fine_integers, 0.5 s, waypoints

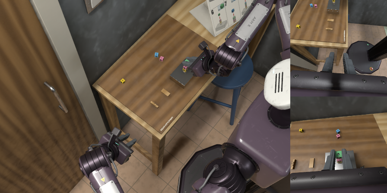R 458 -146 134, 74 -1 -67, -1 -100 0, 16. L 412 268 171, 0 -71 -70, -100 1 0, 22. Base. Camera 110 508 1361, 28 -31 -91, -77 -64 -2
45821,-14641,13411,28630,-145,12725,1556,41244,26756,17083,17507,-17644,7320,2229,0,0,0

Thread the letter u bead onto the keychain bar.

45835,-14675,10997,28621,-138,12711,3056,41270,26792,17078,17519,-17651,7306,2229,-3,-3,2
